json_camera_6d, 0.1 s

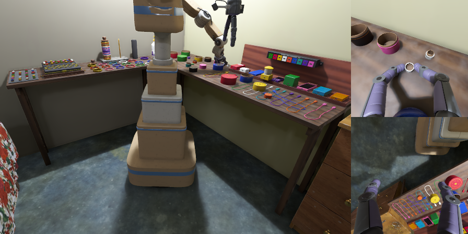R 227 -328 819, -3 87 49, 0 -49 87, 126, tips 0 -74 146, 0 74 147. L 389 -443 1622, 32 19 93, 90 23 -36, 17, tips 0 17 146, 0 -16 147. Base. Camera 1142, 3 -87 -49
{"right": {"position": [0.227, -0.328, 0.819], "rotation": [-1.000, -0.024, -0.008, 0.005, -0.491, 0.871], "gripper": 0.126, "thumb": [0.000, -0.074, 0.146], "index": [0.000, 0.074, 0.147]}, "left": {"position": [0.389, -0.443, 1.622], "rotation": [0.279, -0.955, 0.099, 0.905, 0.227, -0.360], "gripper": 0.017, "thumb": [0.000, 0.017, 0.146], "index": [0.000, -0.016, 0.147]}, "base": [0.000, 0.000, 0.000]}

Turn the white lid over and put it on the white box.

{"right": {"position": [0.227, -0.328, 0.819], "rotation": [-1.000, -0.024, -0.008, 0.005, -0.491, 0.871], "gripper": 0.126, "thumb": [0.000, -0.074, 0.146], "index": [0.000, 0.074, 0.147]}, "left": {"position": [0.388, -0.447, 1.620], "rotation": [0.281, -0.954, 0.100, 0.905, 0.229, -0.359], "gripper": 0.002, "thumb": [0.000, 0.015, 0.145], "index": [0.000, -0.013, 0.145]}, "base": [0.000, 0.000, 0.000]}
